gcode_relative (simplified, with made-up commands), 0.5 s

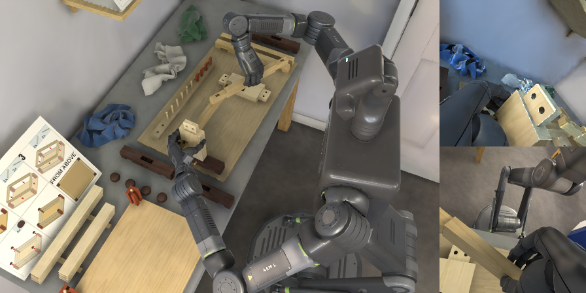R 354 -374 171, 15 -11 -98, -81 56 -18, 15, tips 16 32 124, 21 63 125, 4 62 125, -13 60 121, -27 60 110. L 493 -78 159, -24 -93 -27, -97 25 -1, 74, tips 16 -3 124, 21 -92 126, 5 -92 125, -12 -92 121, -28 -88 109. Base. Camera 183 617 1223, 16 -53 -83, -97 -25 -3

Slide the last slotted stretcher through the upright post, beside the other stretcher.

T1 G91 G1 X54.0 Y76.1 Z-27.2 A0.2 B0.2 C19.6 S0.7
T1 M100 (thumb) -1.2 -0.5 0.1
T2 G91 G1 X0.7 Y0.2 Z-0.4 A0.0 B0.0 C0.0 S59.4
